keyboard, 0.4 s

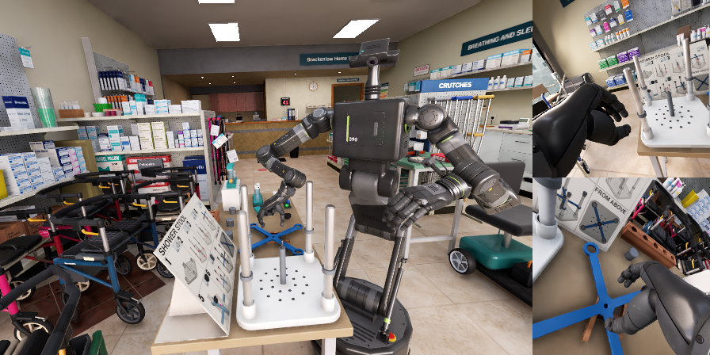R 6 463 940, 2 100 -1, -100 2 9, 66, tips 15 6 124, 24 87 125, 6 87 125, -10 40 66, -21 39 59. L 313 282 567, -55 82 14, 79 46 41, 11, tips 15 -34 125, 21 -60 125, 4 -60 125, -12 -61 122, -28 -63 110. Base. Camera 552, -1 26 96, 100 4 0

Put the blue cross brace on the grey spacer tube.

R> a1 f25 w5 e2 j1
